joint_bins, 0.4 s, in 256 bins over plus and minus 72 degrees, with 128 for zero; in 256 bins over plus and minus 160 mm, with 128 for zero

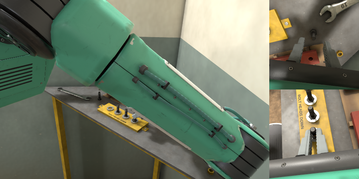R joints 39 40 -68 95 -93 49 -56, 522 -82 901, 0 69 -72, 100 0 0, 10. L joints 44 37 -61 96 -125 92 -155, 565 205 932, 0 0 -100, 42 91 0, 40. Torso joints 813. Base. Camera -83 -532 1403, 71 55 -45, 63 -78 4

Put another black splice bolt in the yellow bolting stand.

128 129 128 129 128 128 129 0 128 128 128 128 128 128 128 93 128 128 128 128
